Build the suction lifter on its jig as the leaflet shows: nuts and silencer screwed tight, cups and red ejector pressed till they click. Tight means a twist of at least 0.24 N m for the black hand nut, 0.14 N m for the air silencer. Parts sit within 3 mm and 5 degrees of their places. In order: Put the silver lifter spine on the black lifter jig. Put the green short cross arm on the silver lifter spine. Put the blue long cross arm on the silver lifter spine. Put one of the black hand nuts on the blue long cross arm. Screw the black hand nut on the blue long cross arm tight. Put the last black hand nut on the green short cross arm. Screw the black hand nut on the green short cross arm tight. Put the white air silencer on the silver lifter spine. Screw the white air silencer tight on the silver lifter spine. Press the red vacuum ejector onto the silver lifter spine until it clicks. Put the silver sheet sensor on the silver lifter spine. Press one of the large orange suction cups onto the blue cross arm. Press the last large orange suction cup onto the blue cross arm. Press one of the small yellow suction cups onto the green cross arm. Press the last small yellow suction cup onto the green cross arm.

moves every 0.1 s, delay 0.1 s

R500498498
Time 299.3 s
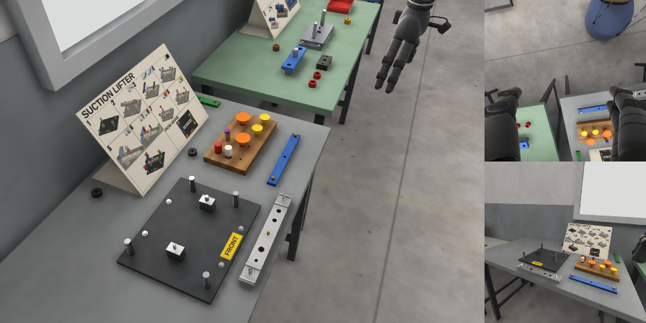C545 R607636479500600500439500421152t500408677i515590678m485590678e709514458

B503500500
B509501500
B518502500
B527503500
B534504500
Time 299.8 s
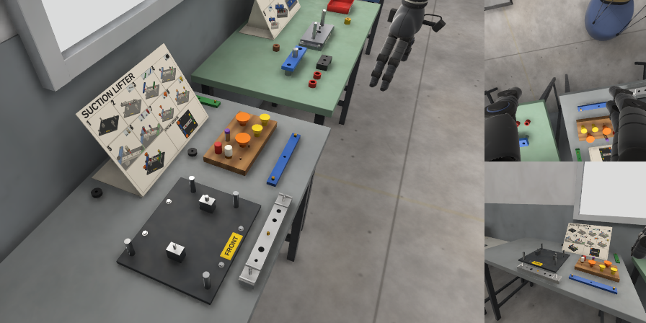C545 R602635482500600500439500421152t500408677i515590678m485590678e704514460

B541504500
B546504500
B548505500
R502498498 B550506499
B550505500
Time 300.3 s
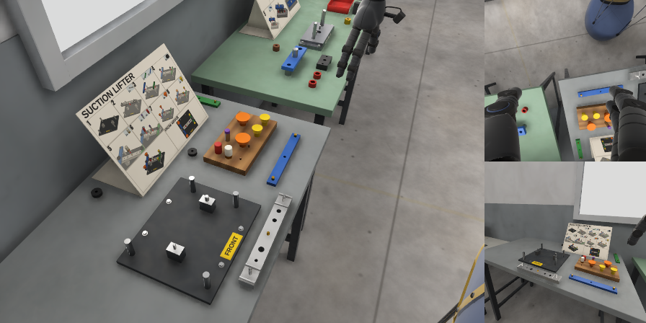C545 R581636495500600500439500421152t500408677i515590678m485590678e685514472

B547505500
B542504500
B537504500
B530503500
B521502500
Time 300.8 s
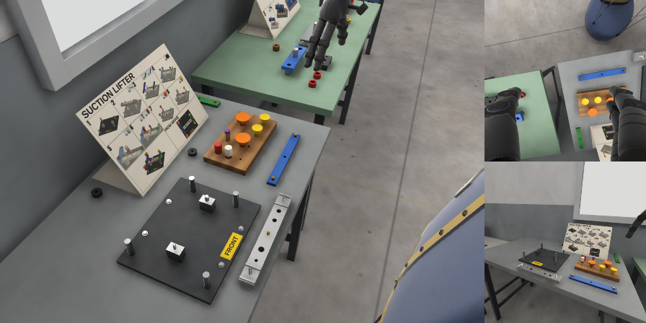C545 R561636507500600500439500421152t500408677i515590678m485590678e665514485

B511501500
hold
hold
hold
hold
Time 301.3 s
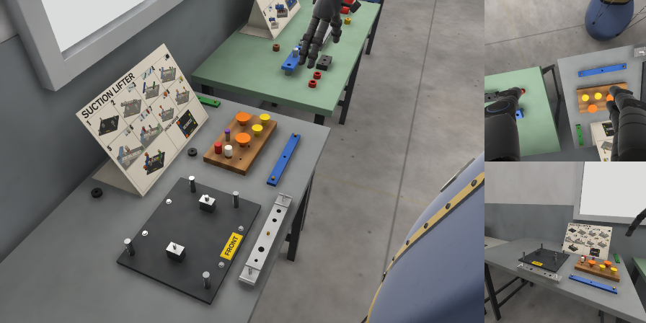C545 R559635509500600500439500421152t500408677i515590678m485590678e661514488

hold
hold
hold
hold
hold
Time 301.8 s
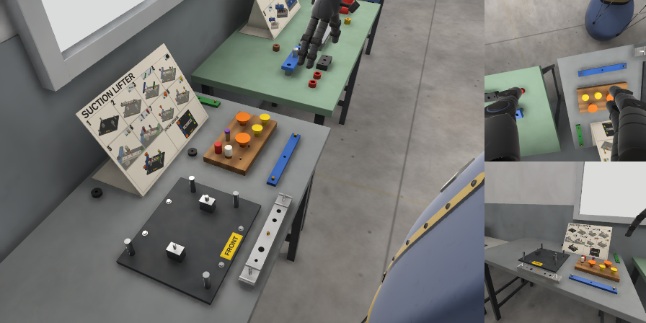C545 R558636510500600500439500421152t500408677i515590678m485590678e660514488

hold
R502499500
R504499501
R506498501500501501500
R507498501499501501500
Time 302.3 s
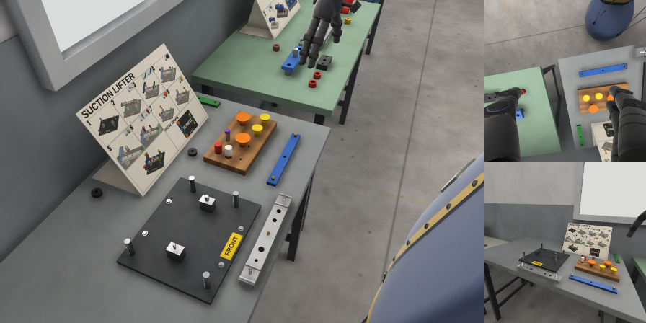C545 R559636510500600500439500421152t500408677i515590678m485590678e661515488

R509498501499500501500
R510499502499500501500
R512500503499501501500e514507499
R513500503499501502500e516507498
R513500502499501502500
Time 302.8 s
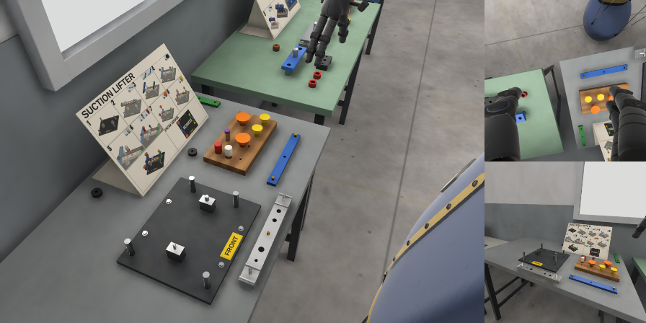C545 R565636512497600498438496422152t500408677i515590678m485590678e668518487

R514500502499501502500
R516502503499501502500
R516503502498500502500e520514499
R516505501498500502500e519514499
R515505501498501503500e521516498
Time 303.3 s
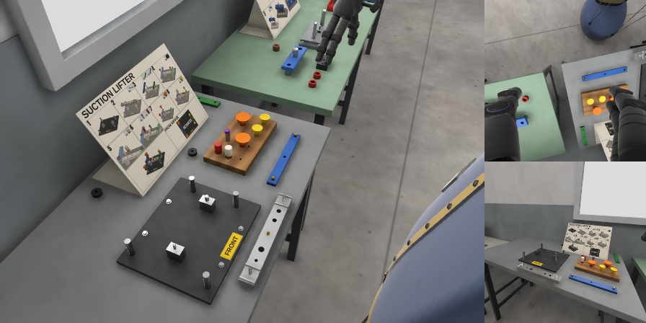C545 R573638514492600494437491423152t500408677i515590678m485590678e679524486

R515506500497500503500e522521499
R514507498497500503500e521523500
R513510497497500503500e521524500
R512511496497499504500e520525499
R511512495497499504500e520527499
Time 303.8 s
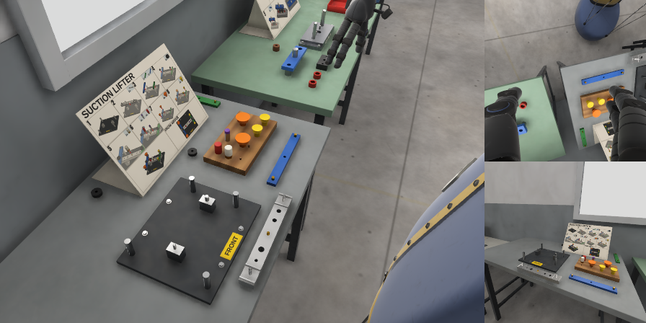C545 R581644514486598488438482424152t500408677i515590678m485590678e692535485

R509512494496499504500e518529500
R507513493496498504500e516531501
R505515492496497504500
R502515490496497505500
R499516488496497505500
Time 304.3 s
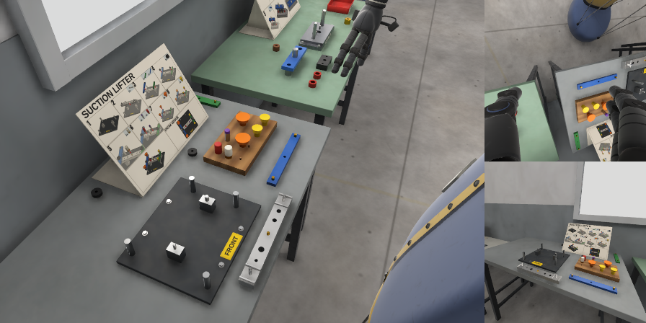C545 R585652511478596480443471423152t500408677i515590678m485590678e702551485

R497516487496496505500e510535502
R495516486496496505500e507539503
R492516485495496505500e504538504
R490516484495495506500e502536503
R487516483496494506500e501537504
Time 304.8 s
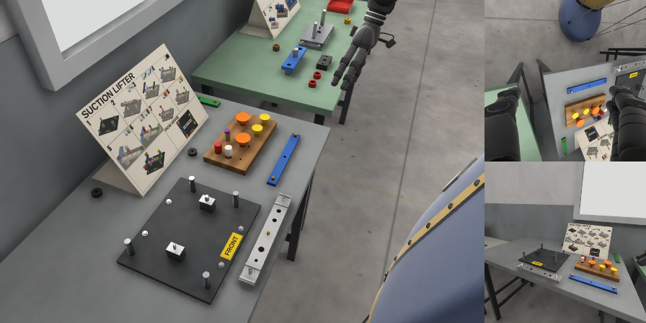C545 R581661504470591470453459422152t500408677i515590678m485590678e707570486

R484514483497494506500e497536505
R482513481496494506500
R481512480496494506500
R481511480497493505500
R479510480497493505500e487532507
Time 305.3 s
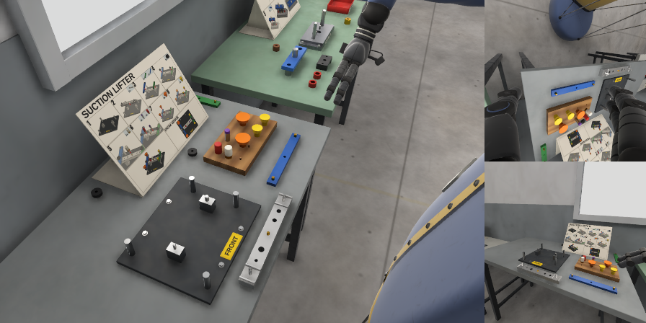C545 R572670494465584460467449421152t500408677i515590678m485590678e705589489

R478509480497493506500e486527507
R476507479497492506500e485526506
R477506478497492505500e484524506
R477505479498493505500e483523506
R477504479498493505500e484520505
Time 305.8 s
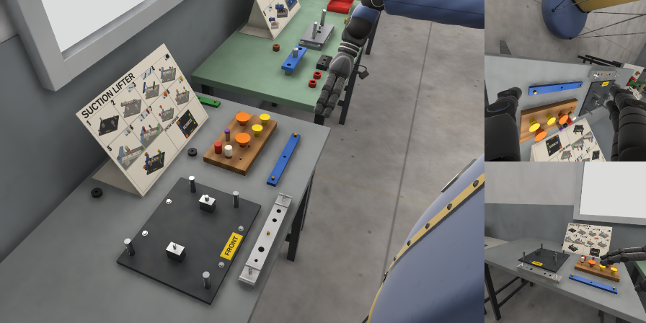C545 R559674483463578450485442420152t500408677i515590678m485590678e696605492

R478502479498493505500e482518506
R479501480499493505500e481519506
R480501481499493504500e483515505
R481500482499493504500e481513506
R481499482499494504500e483511505
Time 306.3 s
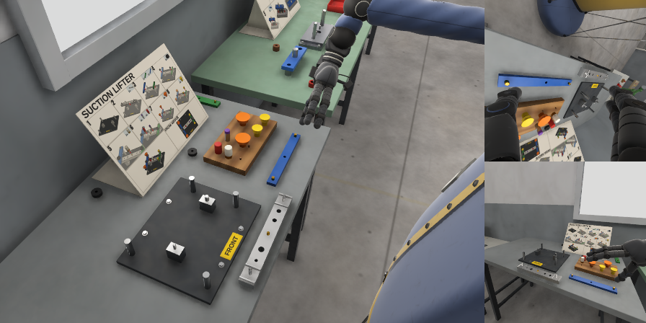C545 R547676473464574443501439421152t500408677i515590678m485590678e685616496

R483499482499494504500e484511504
R485498484500494503500e485509504
R486498486500495503500e485508504
R487498487500496503500e487507503
R489498488500496502500e488505503
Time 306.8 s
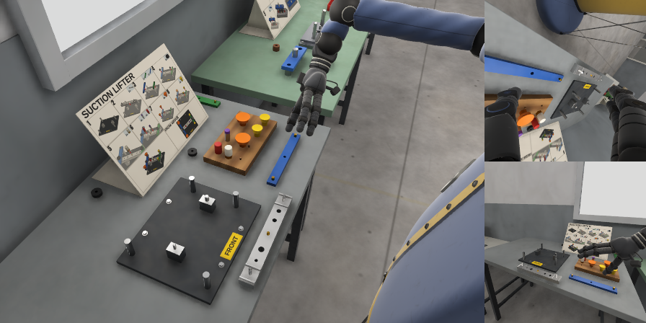C545 R538676464466571438514438422152t500408677i515590678m485590678e676622498

R491497489500496502500e489504503
R492497491500497502500e491503502
R493498492499498501500e494503501
R495498493500498501500
R497498495500498501500
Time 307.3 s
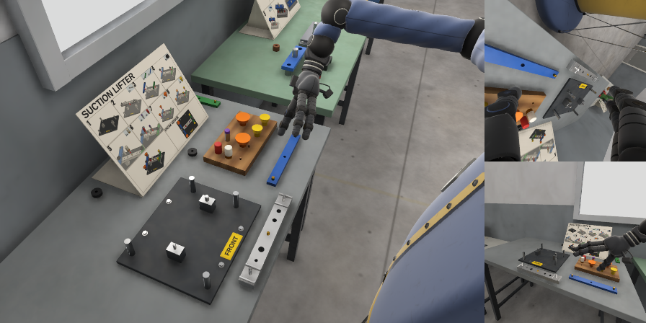C545 R534676460468569436520438424152t500408677i515590678m485590678e670624500

R499498497
R500499498
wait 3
R500498498
R500498497
R500498497
R500498498
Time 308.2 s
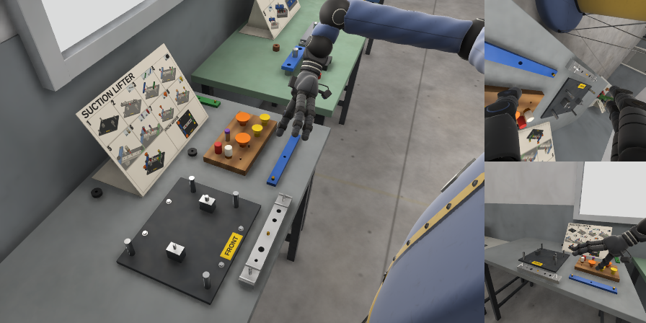C545 R533675459468569435521438424152t500408677i515590678m485590678e668625500

hold
hold
R500497497t500504500i500496500m500496500e502495501
R499496496t500512500i500488500m500488500e502491502
R498495493501498501500e500492502
R498496490502497501500t500510499i500490499m500490499e497493503
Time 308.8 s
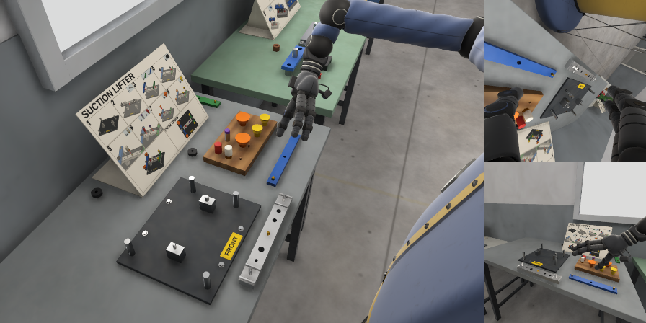C545 R533675458468569435521439424149t500414677i515585679m485585679e668623501

R496499485503496502500t500507499i500490499m500490499e494493504
R495501480505494503500t500507500i500489500m500489500e493493504
R494503476506492503500t500506500i500488500m500488500e487498504
R493504475506490503500t500507500i500487500m500487500e484499505
R492505473508489504500t500507500i500488500m500488500e478495507
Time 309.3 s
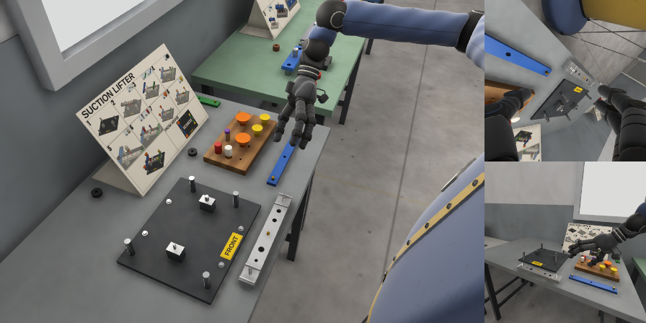C545 R531675451471572437530444423120t500426677i515569678m485569678e663620503

R492504472509488504500t500508500i500488500m500488500e478494507
R492504471509487504500t500508500i500488500m500488500e474489508
R492505472510487503500t500509500i500488500m500488500e470486509
R492505472511487503500t500509500i500488500m500488500e466488508
R493505471511487502500t500510500i500488500m500488500e464486508
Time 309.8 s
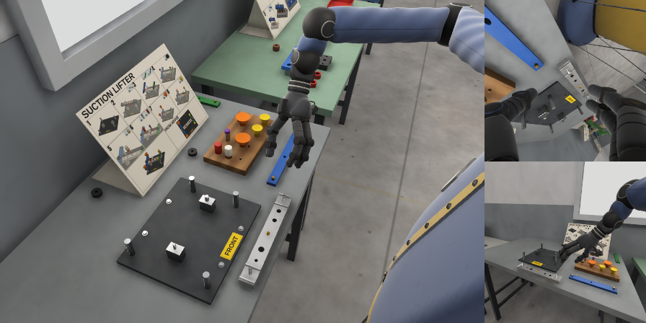C545 R527679436480580443551459425090t500438677i515550678m485550678e648616507

R492505471512487502500t500510500i500495500m500495500e459479508
R492505471513486502500t500511500i500495500m500495500e454475507
R492505471513487501500t500512500i500498500m500498500e447474504
R492505471513487500500t500501500i500499500m500499500e443470502
R493505471513487500500t500506499i500494499m500494499e438467498
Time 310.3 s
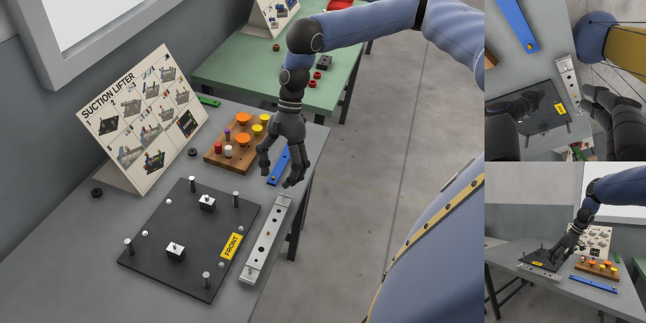C545 R522683420489591460573480435060t500455677i515537678m485537678e622604511

R493505471513488500500t500504500i500499500m500499500e436464494
R493505471513490500500e433462489
R493505472512491499500i500499500m500499500
R493505473511491499500t500502500i500501500m500501500e435463480
R494505474510492499500t500501500e436455475
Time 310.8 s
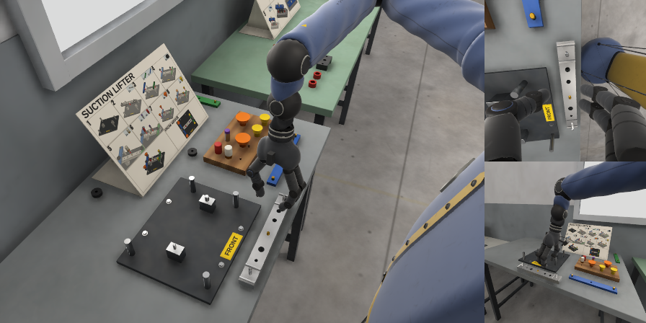C545 R518687406496598482586494449052t500461677i515535678m485535678e585587505

R494504477509493499500e442462471
R495505479508495499500e451472473
R496504483506496499500e463483478
R497504486504497499500e474495484
R499505490503498499500
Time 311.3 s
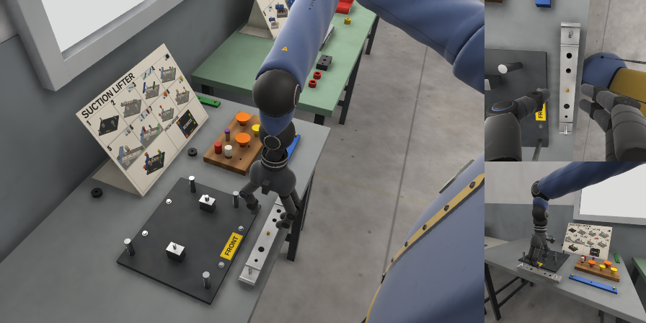C545 R515690395499600496591500458052t500462677i515536678m485536678e554568490

R499504492
R499503495501499500500
R500503497
R500502498
R500502499
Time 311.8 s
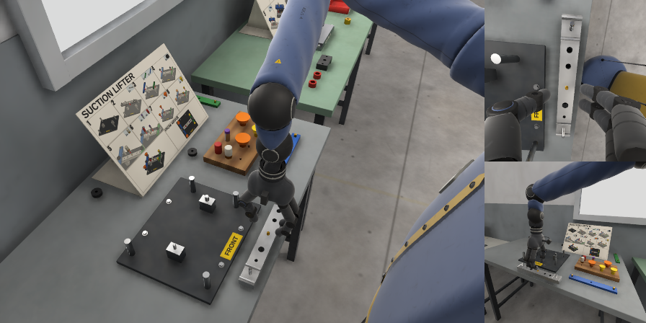C545 R515694391500600500592500461052t500462677i515536678m485536678e546569485

hold
R500500499
hold
hold
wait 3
R503509498500501500500t500501500
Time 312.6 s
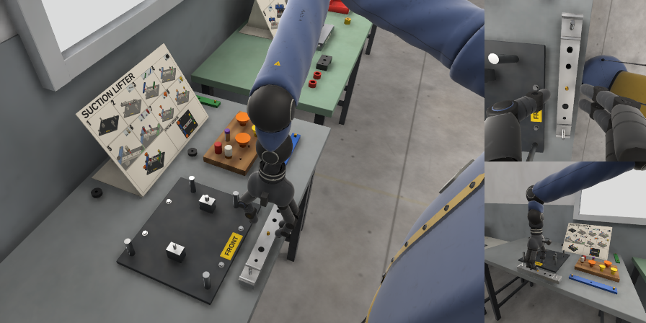C545 R514695391500600500592500461052t500462677i515536678m485536678e546570485

R504520497t500506499i500496500m500496500
R503524497t500503500i500497500m500497500
R502523498t500506499i500496499m500496499
R501519498t500512497i500491498m500491498e500515501
R500513499t500500501i500500501m500500501
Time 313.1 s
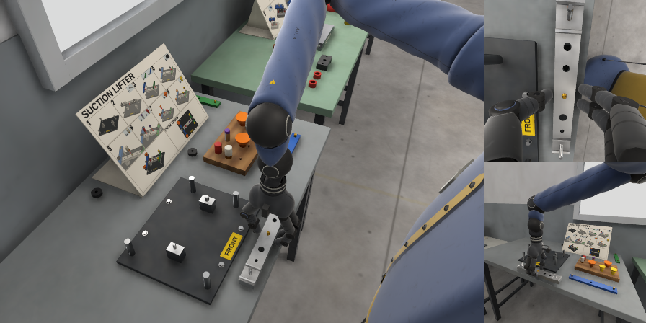C545 R516706391500600500592500460043t500467676i515532677m485532677e545579485

R500506498t500497501i500502501m500502501
Rt500494501i500504501m500504501
Rt500495501i500504501m500504501
Rt500495501
Ri500505501m500505501
Rt500495502i500505502
R501501498t500501501i500499501m500499501
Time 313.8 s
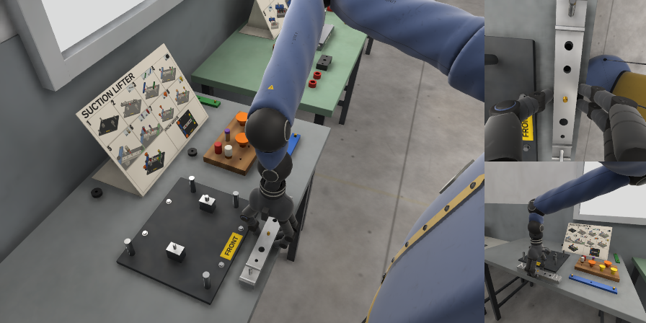C545 R515708391500600500592500460042t500467676i515531677m485531677e545581485

Rt500503501i500497501m500497501
Rt500505500i500496500m500496500
R500503498t500506500i500495500m500495500
R500504498t500506500i500495500m500495500
R501504498t500506500i500499500m500499500
Rt500506498i500496499m500496499
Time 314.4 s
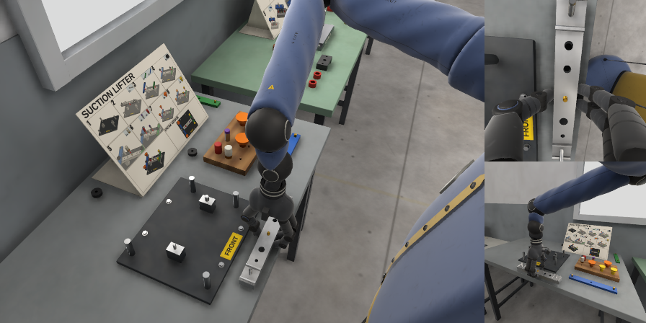C545 R515707391499600500592501460038t500469677i515529678m485529678e545580485

Rt500515495i500489497m500489497
Rt500523491i500481494m500482494
Rt500525490i500480494m500480494
R501503498
R501498498
R501492499
R501485499
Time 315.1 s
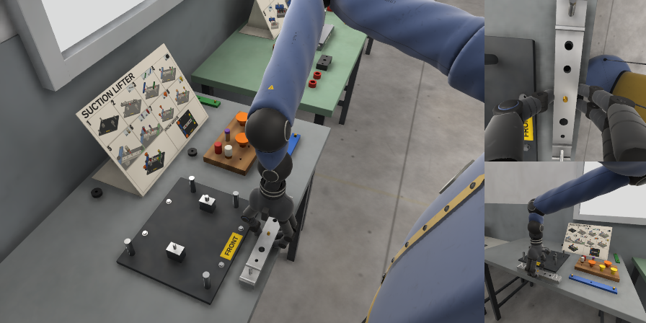C545 R515708391500600500592500460034t500471676i515528677m485528678e545581485

R500481498
R500484498
hold
hold
hold
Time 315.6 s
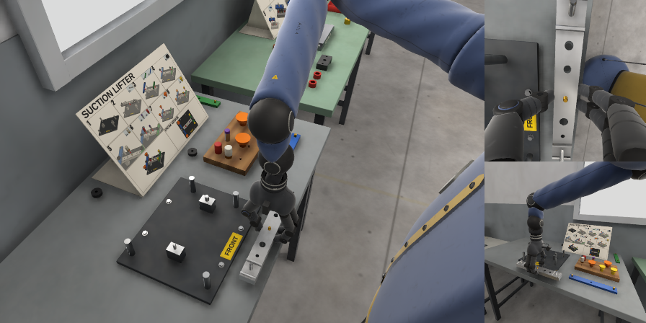C545 R516702391500600500592500460034t500472676i515528678m485528678e546576485

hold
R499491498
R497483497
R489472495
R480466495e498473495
